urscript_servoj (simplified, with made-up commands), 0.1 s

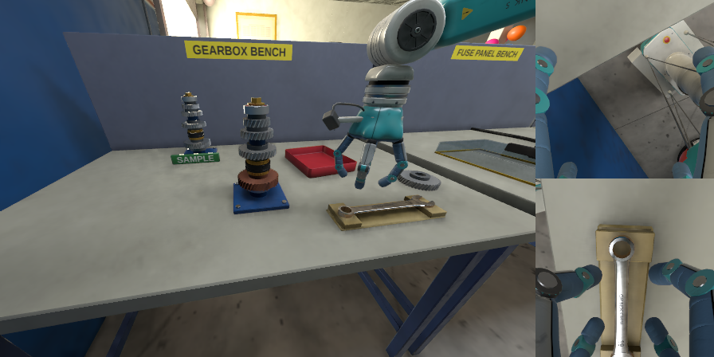R joints 71 86 -81 127 -92 72 -63, 352 -344 104, 0 0 -100, 51 -86 -1, 54, tips 0 -33 123, 34 0 124, 0 34 124, -34 0 124. L joints 103 47 -63 103 -68 102 -8, 389 107 341, 0 0 -100, 0 -100 0, 126, tips 0 73 123, 73 0 123, 0 -73 123, -73 0 123. Torso joints 438. Base. Camera 159 -41 259, 79 -40 -46, -45 -89 0
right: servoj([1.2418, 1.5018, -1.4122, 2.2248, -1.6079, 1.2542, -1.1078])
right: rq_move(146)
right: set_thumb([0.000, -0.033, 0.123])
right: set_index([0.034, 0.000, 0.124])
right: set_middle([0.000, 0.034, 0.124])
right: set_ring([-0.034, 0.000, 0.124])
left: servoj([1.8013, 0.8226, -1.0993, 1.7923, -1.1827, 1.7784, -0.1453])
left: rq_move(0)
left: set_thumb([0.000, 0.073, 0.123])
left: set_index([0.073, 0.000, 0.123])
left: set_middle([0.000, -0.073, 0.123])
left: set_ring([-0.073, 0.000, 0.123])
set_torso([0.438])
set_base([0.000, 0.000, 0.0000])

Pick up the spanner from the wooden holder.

right: servoj([1.1817, 1.5658, -1.4303, 2.2289, -1.6494, 1.1971, -1.1585])
right: rq_move(183)
right: set_thumb([0.000, -0.026, 0.122])
right: set_index([0.024, 0.000, 0.121])
right: set_middle([0.000, 0.024, 0.121])
right: set_ring([-0.024, 0.000, 0.121])
set_base([0.000, 0.000, -0.0001])
